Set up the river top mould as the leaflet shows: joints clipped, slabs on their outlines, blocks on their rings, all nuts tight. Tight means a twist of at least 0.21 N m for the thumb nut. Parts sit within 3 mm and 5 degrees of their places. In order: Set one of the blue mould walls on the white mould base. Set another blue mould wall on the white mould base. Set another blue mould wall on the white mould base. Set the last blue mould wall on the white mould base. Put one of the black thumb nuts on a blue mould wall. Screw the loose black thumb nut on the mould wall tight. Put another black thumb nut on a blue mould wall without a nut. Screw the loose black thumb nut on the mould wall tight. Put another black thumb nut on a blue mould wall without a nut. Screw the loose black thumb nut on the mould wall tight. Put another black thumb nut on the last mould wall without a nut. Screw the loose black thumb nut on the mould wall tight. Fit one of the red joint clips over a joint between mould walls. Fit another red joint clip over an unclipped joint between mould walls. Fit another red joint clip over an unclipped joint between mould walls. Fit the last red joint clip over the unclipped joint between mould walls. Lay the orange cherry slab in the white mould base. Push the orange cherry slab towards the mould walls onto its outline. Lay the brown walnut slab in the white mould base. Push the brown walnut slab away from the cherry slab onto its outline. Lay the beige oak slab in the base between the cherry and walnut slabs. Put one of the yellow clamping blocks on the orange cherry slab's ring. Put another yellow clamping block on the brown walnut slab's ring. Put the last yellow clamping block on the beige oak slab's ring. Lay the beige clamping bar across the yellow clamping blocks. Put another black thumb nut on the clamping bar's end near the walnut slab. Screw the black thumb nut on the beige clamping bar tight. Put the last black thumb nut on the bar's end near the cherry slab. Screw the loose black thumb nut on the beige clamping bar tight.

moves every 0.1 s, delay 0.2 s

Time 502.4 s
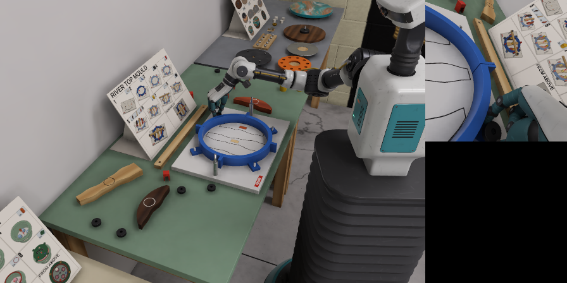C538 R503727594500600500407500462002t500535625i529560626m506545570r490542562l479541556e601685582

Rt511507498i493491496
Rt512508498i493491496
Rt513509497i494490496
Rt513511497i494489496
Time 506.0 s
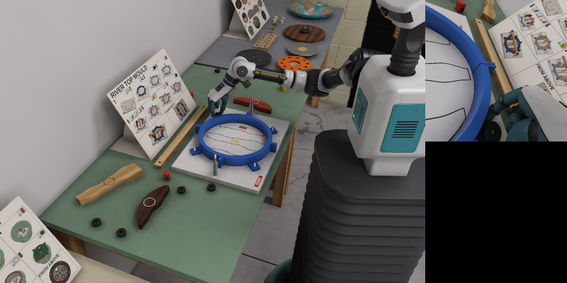C538 R503727594500600500407501462007t498531625i532562626m506545570r490542562l479541556e601685582

Rt512508500i493490497
hold
Rt512508499i494490496
Rt512509498i493490496
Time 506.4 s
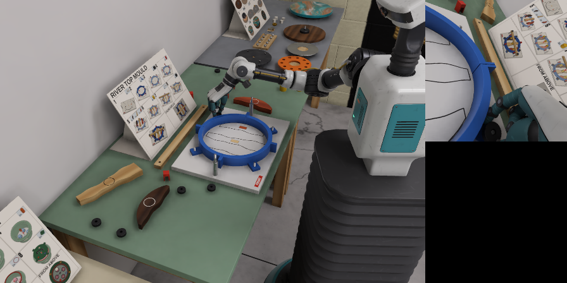C538 R503727594500600500407500462004t500533625i529561626m506545570r490542562l479541556e601685582

Rt513509498i493490496
Rt513510497i493489496
Rt512511497i494488496
Rt511513496i495487496
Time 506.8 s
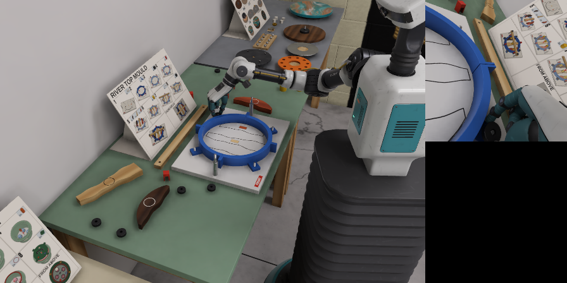C538 R503727594500600500407500462010t506529625i523564626m506545570r490542562l479541556e601685582

hold
Rt503500499i497500499
Rt501497499i498503499
Rt501496499i499504499
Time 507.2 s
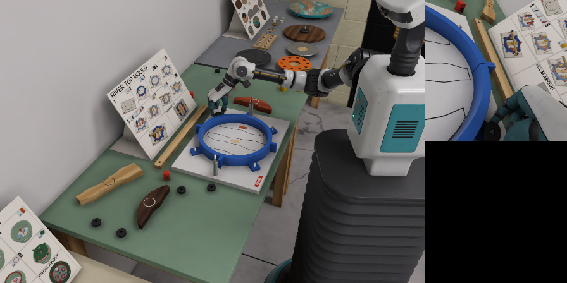C538 R503727594500600500407500462013t514527625i516566626m506545570r490542562l479541556e601685582

Rt498497500i503502500
Rt491500500i509500500
Rt486504500i514496500
Rt485508500i513493500
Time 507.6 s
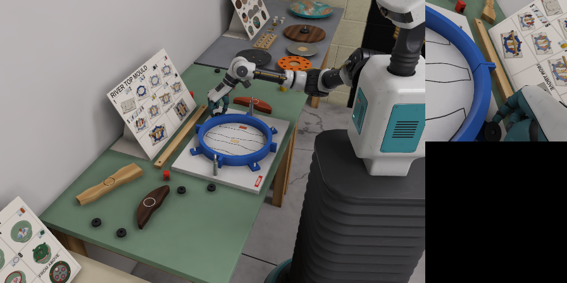C538 R503727594500600500407501462018t511524624i519569626m506545570r490542562l479541556e601685582

Rt492509500i507492500
Rt501510500i499490499
Rt509512499i494488497
Rt510512499i493487497
